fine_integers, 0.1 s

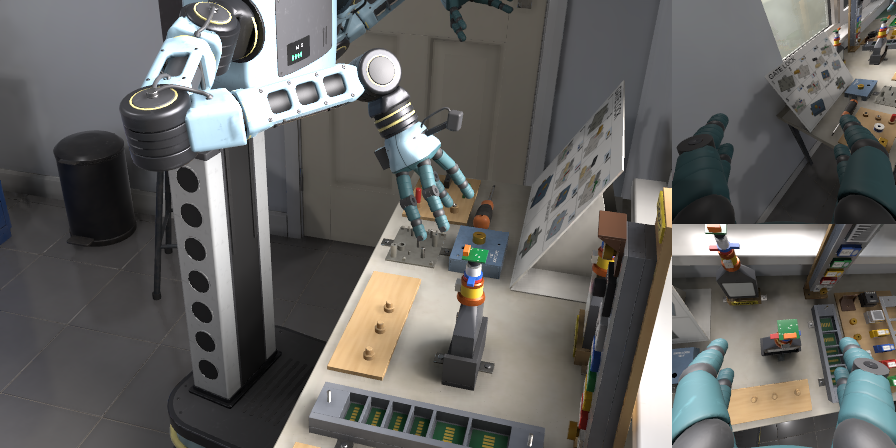R 503 -263 261, 57 -4 -82, 9 -99 11, 112, tips 19 -66 131, 19 66 131, -19 66 131, -19 -66 131. L 286 498 323, 84 -40 -36, -52 -78 -35, 112, tips 19 66 131, 19 -66 131, -19 -66 131, -19 66 131. Base. Camera 854 -1223 834, -42 75 -51, 88 48 0
50257,-26317,26058,29183,1769,9087,11170,1855,-6629,13093,1857,6610,13129,-1857,6618,13123,-1857,-6616,13104,28606,49795,32339,23431,-10365,17622,11170,1859,6612,13103,1857,-6615,13100,-1857,-6615,13100,-1857,6616,13100,0,0,0

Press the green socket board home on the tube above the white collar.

done
